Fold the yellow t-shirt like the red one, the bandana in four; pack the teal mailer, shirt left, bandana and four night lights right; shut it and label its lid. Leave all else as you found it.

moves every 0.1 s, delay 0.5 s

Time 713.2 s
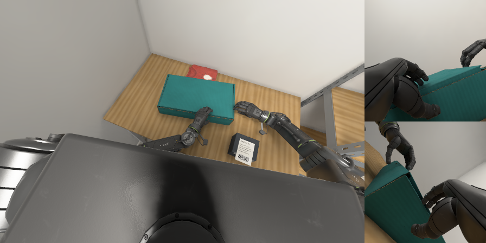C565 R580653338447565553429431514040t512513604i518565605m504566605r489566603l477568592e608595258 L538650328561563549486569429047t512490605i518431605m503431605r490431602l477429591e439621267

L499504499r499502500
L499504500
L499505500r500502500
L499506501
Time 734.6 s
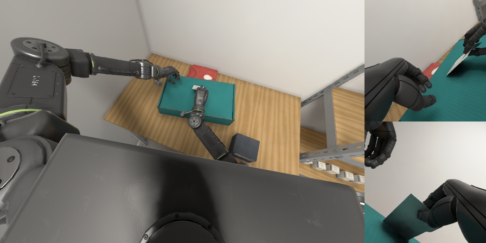C565 R524636360517546587509411545000t514536603i517544605m504544604r490540601l477541591e555622248 L492632373536593505431530434013t513474605i518448606m503448605r489447602l477445591e413556317

R500505495
R500505494
R500506495
R500506495
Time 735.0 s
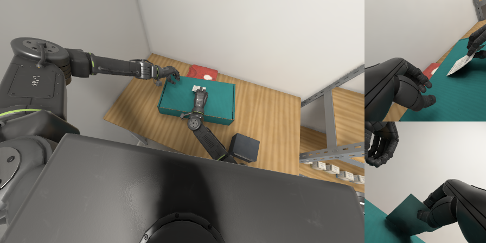C565 R524638358517546587509411545000t514536603i517544605m504544604r490540601l477541591e555622248 L492632373536593505431530434013t513474605i518448606m503448605r489447602l477445591e413556317

R500506495
R500506495
R500506496
R500506496
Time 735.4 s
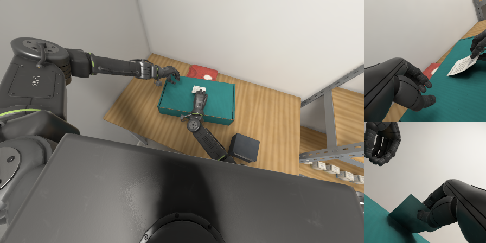C565 R524640357517546587509411545000t513536603i517544605m504544604r490540601l477541591e555622247 L492632373536593505431530434013t513474605i518448606m503448605r489447602l477445591e413556317

R500506496
R501506496
R501505497
R501504498t502516493m500496498
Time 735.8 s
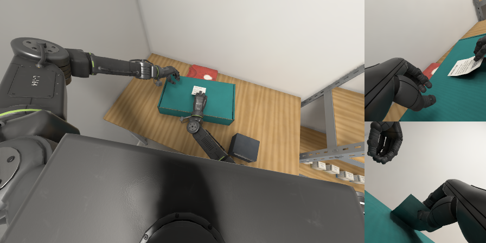C565 R524642356517546587509411545000t513536603i517544605m504544604r490540601l477541591e555622247 L492632373536593505431530434013t513474605i518448606m503448605r489447602l477445591e413556317

R500503498
hold
hold
hold
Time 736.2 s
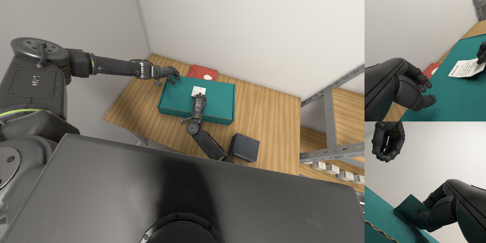C565 R523644355517546587509411545000t513536603i517544605m504544604r490540601l477541591e555622247 L492632373536593505431530434013t513474605i518448606m503448605r489447602l477445591e413556317

Li500499500
Lt512495500i500493501m500495502
Lt532481493i502465498m500476505r499490502l499496501
Lt540466480i503447488m500451499r498465501l495485499
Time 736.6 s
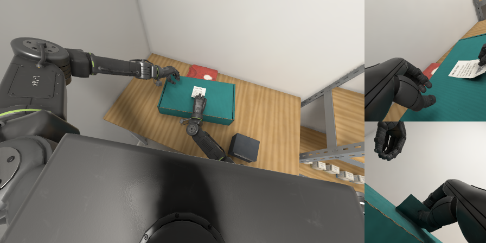C565 R523646354517546587509411545000t513536603i516544605m504544604r490540601l477541591e555622247 L492632373536593505431530434013t513474605i518448606m503448605r489447602l477445591e413556317

Lt529456468i504447478m500442487r497449492l492470494
Lt500455464m501454480r497448479l491461483
Lt492471476i501486488m501477485r498466480l493469482
Lt491487490i500494494m500491493l498483487
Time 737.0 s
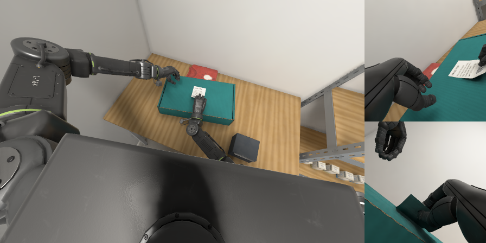C565 R523646354517546587509411545000t513536603i516544605m504544604r490540601l477541591e555622247 L492632373536593505431530434013t516473605i518446606m503447606r489447602l477445591e413556317

Rt502515493i500486493 Lt495497498i500496495m500493493r500494494l500494494
Lt497498499r500498497l501498497
Rt501516493i500485493 Lr500500499
L502500498501501501500r500501500l500499499
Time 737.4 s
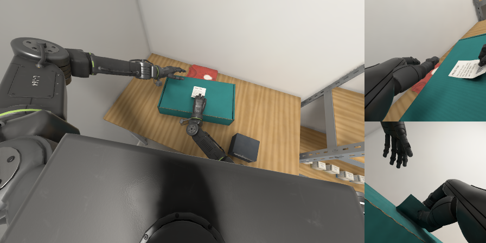C565 R523646354517546587509411545000t513536603i516544605m504544604r490540601l477541591e555622247 L492632373536593505431530434028t557427574i522386589m503385598r486395596l469415586e413556317

L503500498501503501500r500501500
R501499499 L504500498502505501500t501500500r500497497
L505500498502506502500
L506502497502508502500
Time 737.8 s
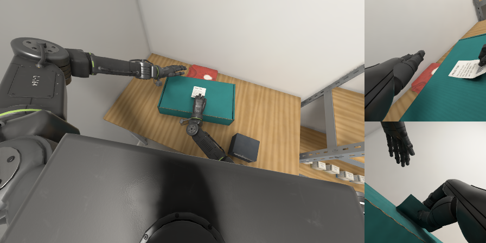C565 R523646354517546587509411545000t513536603i516544605m504544604r490540601l477541591e555622247 L492632373536593505431530434024t547413563i522380582m504373587r485379583l467398572e413556317

L507504497503509503500r500500499
L508506498503511503500t499500500r500500499
L509507497504511503500r500500499
L509509497504511503500r500501500
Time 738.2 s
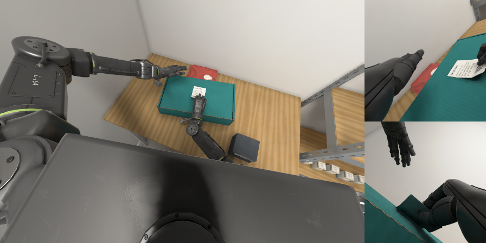C565 R523646354517546587509411545000t512536603i516544605m504544604r490540601l477541591e555622247 L493632373535593505429530436024t547413562i522380581m504371586r486382586l467397571e414556318

L509511497504511503500r500497496
L510512497503512503500
L510513497503511503500
L511514497503511503500
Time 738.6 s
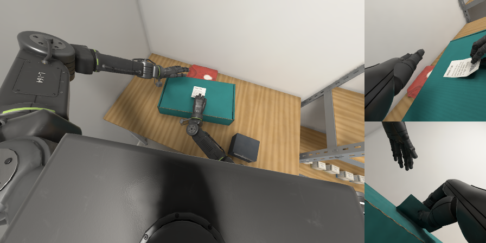C565 R523646354517546587509411545000t512536603i516544605m504544604r490540601l477541591e555622247 L494634372533594504423530444024t547413562i522380581m504371586r486381585l467397571e417554320

L511515497504511503500
L511516497504511503500r500501500
L511518497504511503500r499498497
L512519497503510502500
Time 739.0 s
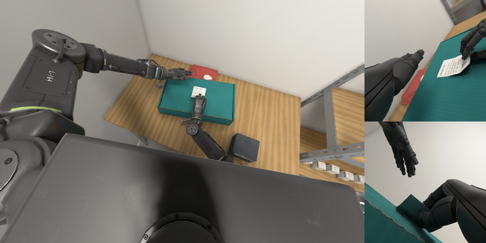C565 R523646354517546587509411545000t512536603i516544605m504544604r490540601l477541591e555622247 L497637372531595504415530456024t547413562i522380581m504371586r486381586l467397571e423555322

L512522497503509502500
L511524497502507502500
L509524497502505501500r500497496
L508520498502504501500
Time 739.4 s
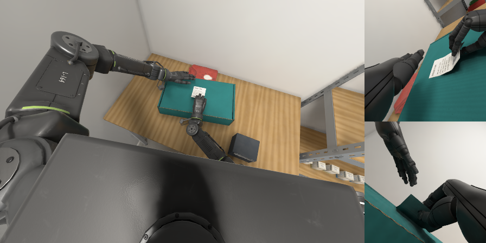C565 R523646354517546587509411545000t512536603i516544605m504544604r490540601l477541591e555622247 L500642371528596504409528469024t547413562i522380581m504371586r486381586l467397571e429558324

L506515498e510519496
L504510498501502501500e507514496
hold
hold
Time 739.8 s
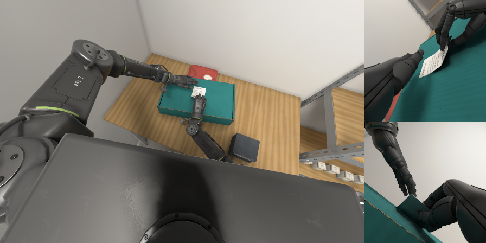C565 R523646354517546587509411545000t512536603i516544605m504544604r490540601l477541591e555622247 L504650371526596504406527480024t547413562i522380581m504371586r485381586l467397571e436564324

hold
hold
L500501498501500500500
L500503498502500500500r500501500
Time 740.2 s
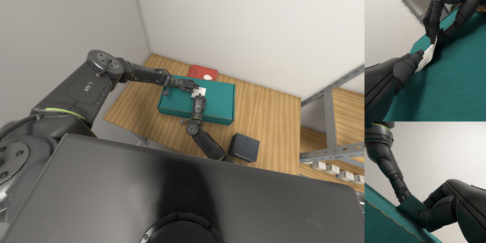C565 R523646354517546587509411545000t513536603i516544605m504544604r490540601l477541591e555622247 L506656370526597504405526484024t547413562i522380581m504371586r485381585l467397571e440570323

L500505497504499501500r500498497
L500507497505499501500
L500507497506499501500
L500507498506499500500
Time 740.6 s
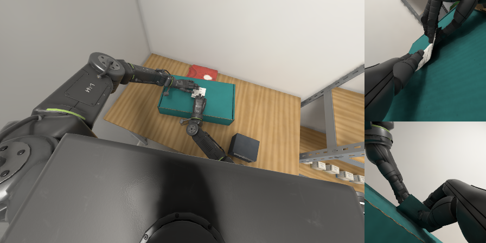C565 R523646354517546587509411545000t513536603i516544605m504544604r490540601l477541591e555622247 L506657370525597504405526485024t547413562i522380581m504371586r485381585l467397571e441571323

L500507498r500497496
L500504498t499500500
L501502498i501500501r500498496
Rt501516493m499497498 L501500498t500500502i501501502
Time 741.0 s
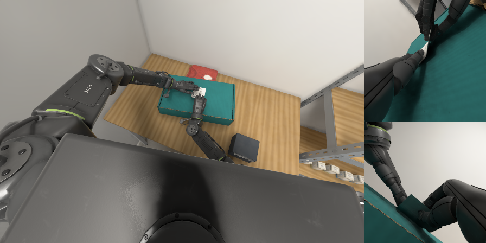C565 R523646354517546587509411545000t513536603i516544605m504544604r490540601l477541591e555622247 L506659370525597508405526485024t547413562i522380581m504371586r486381586l467397571e440572322

L501501498500500502500m500502503r500498496
Lt499500502i500500501r500498496
Rm500497499 Lt500501502r500498496
Lt501501502m500503503r501501499
